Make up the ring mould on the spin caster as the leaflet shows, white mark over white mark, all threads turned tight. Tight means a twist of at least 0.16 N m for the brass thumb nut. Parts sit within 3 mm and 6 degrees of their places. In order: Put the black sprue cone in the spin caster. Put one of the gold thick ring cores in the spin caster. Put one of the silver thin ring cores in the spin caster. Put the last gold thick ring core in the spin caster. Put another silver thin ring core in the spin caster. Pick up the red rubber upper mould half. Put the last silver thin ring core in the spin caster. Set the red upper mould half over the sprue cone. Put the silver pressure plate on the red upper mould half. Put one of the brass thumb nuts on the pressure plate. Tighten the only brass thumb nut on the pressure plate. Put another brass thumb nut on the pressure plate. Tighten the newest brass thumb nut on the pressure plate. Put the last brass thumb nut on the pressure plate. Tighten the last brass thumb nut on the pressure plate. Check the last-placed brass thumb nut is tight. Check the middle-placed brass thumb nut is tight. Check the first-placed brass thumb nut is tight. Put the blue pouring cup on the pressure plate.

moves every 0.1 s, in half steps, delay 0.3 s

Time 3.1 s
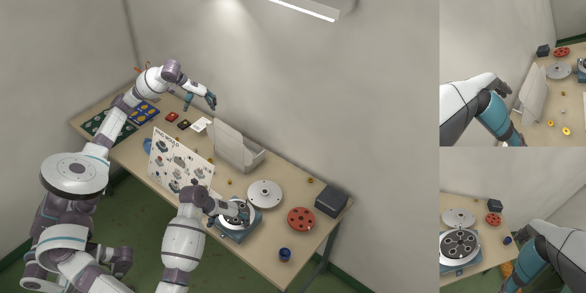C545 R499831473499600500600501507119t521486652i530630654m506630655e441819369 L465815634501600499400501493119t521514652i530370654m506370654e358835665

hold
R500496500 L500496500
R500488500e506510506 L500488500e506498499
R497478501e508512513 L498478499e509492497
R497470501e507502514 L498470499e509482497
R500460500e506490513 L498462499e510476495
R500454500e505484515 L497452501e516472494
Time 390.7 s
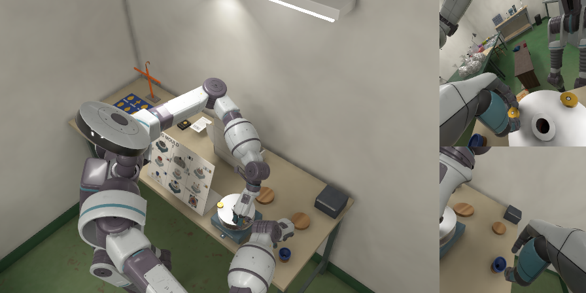C545 R554858468500600499577500563022t521529653i522588655m509554593e488789347 L515868502500600500543500590023t521464653i534422655m509419655e484783622

Lt504466487i497519494m499519492
Li497518493
Lt503466487i497518493m499518492
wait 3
L502500501500510500500
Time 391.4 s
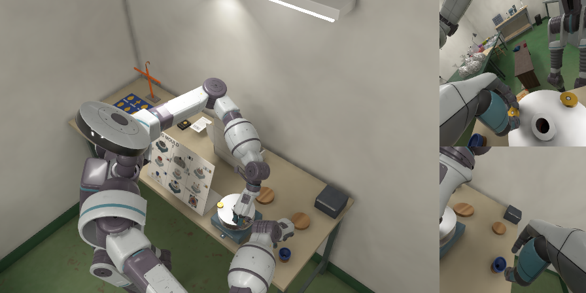C545 R554858468500600499577500563022t521529653i522588655m509554593e488789347 L515868502500600500543500590017t522462653i535425654m508423654e484783622

L502500501500520500500
L500500500499524502500
L500500500500524500500e516500484
L499500502500524500500
L499500502500524500500
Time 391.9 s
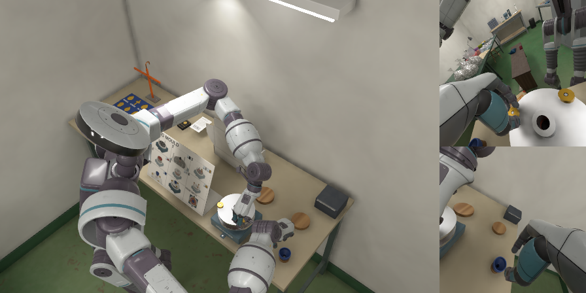C545 R554858468500600499577500563022t521529653i522588655m509554593e488789347 L515868502500600499553500585017t523462653i535425655m508424654e486785620

L499500502500524500500
L499500502500524500500
L499500502502520501500t499466486i496519493m500516493e514496483
L499500502502514501500
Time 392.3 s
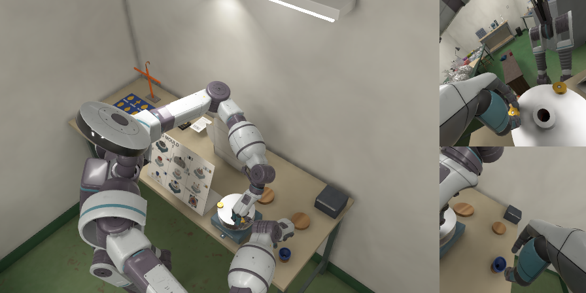C545 R554858468500600499577500563022t521529653i522588655m509554593e488789346 L515868502500600499566500575017t525462653i535424655m508424654e489785617

L499500502500510500500
L499500502500508500500t497467486
L499500502500508500500
L499500502500510500500
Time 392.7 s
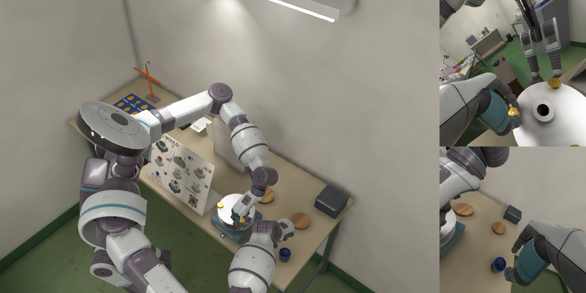C545 R554858468500600500577500563022t521529653i522588655m509554593e488789347 L515868502500600499574500568017t525461653i534424655m508424654e491785614

L499500502500510500500
L499500502500510500500t496467487
L499500502500510500500
L499500502500510500500
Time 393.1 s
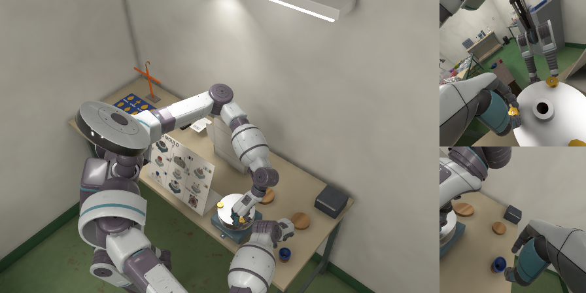C545 R554858468500600499577500563022t521529653i522588655m509554593e488789347 L515868502500600499577501563017t525461653i534424655m508424654e492786613

L499500502501510498500
L499500502501508498500t495467486
L499500502502508501500
L499500502502510501500
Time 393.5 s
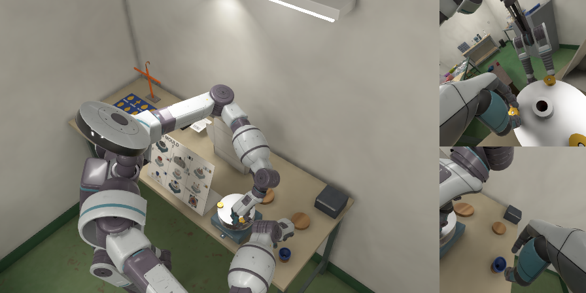C545 R554858468500600499577500563022t521529653i522588655m509554593e488789347 L515868502500600499581500559017t525461653i534424655m508424654e493786612

L500500500500500500500
Lt493467486m500515493
hold
hold
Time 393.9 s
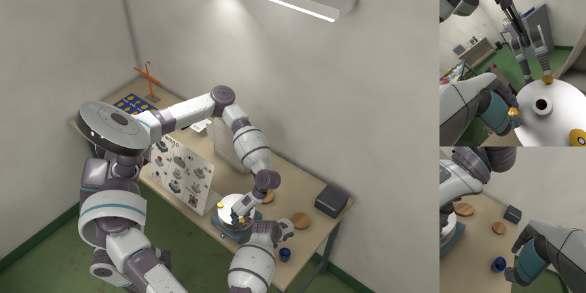C545 R554858468500600500577500563022t521529653i522588655m509554593e488789347 L515868502500600500582500557017t525462653i534424655m508424654e493786611

hold
Lt497472490i497517494m500513494
Lt497488497i499507498m500506498
Lt499500500i500499500m500499500
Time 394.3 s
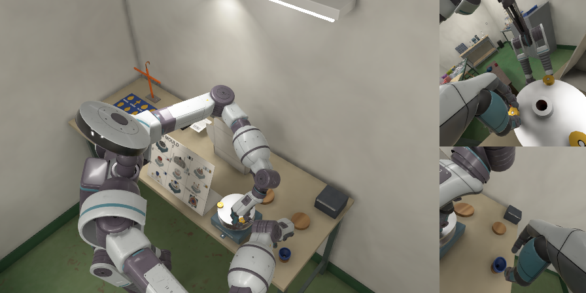C545 R554858468500600499577500563022t521529653i522588655m509554593e488789347 L515868502500600499582500558017t525462653i534424655m508424654e493786611

Lt499500500
Lt499500500m500499500
Lt499500500i500499500
Lt499502500i500498500m500498500
Lt499505499i500493499m500494499
Lt497509499i500491499m501490499
Lt497506500i500493500m501493500
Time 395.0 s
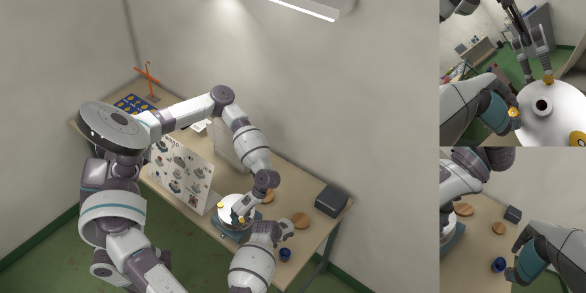C545 R554858468500600499577500563022t521529653i522588655m509554593e488789347 L515868502500600499582500557023t525465653i534421655m507421655e493786611

Lt498502501m501497501
hold
Lt499500500i500499500m501499500
L499486502
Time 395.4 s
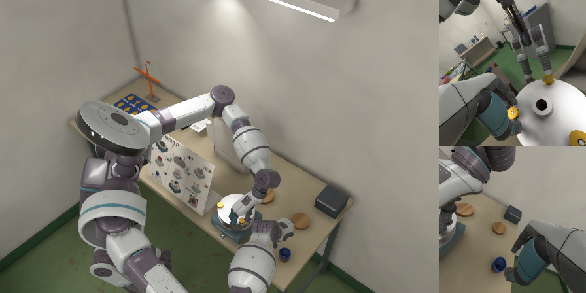C545 R554858468500600499577500563022t521529653i522588655m509554593e488789347 L515868502500600499582500557039t522472653i534412655m508413655e493786611

L496468502
L481460517
L458464538500498500500e465472545
L439470555
L431476562500498500500
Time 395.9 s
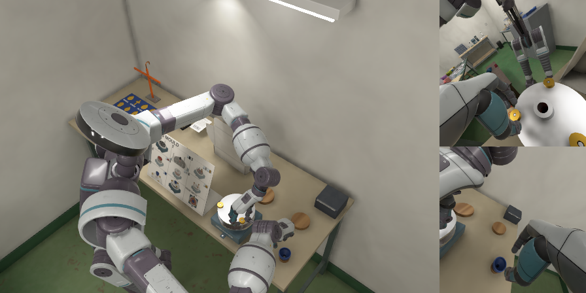C545 R554858468500600500577500563022t521529653i522588655m509554593e488789347 L513863503500600499582500557040t521472653i534412655m509412654e492784613

L431490562
L438498557e441492556
L449510545501498503500e451498541
L461522533e464508528
